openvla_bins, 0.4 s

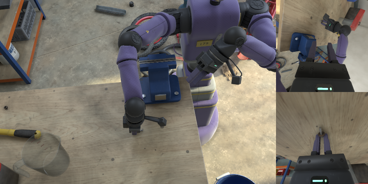R -14 145 930, -2 54 84, 2 84 -54, 9. L 181 -40 801, -59 68 43, -66 -10 -75, 30. Camera 874, -8 -53 -84

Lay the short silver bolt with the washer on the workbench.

128 128 128 128 128 128 114 128 128 128 128 128 128 113
